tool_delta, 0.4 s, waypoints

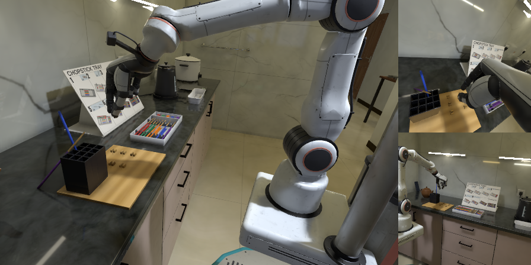R -241 243 651, -23 97 -9, -63 -8 77, 0, tips 21 51 176, 23 83 179, 9 62 106, -14 57 94, -31 56 84. Base. Camera 1309, 4 42 91, 100 -9 0

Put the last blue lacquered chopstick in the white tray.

R601474470491537530499i500500500m500500500r500500500l501500500 B500500500
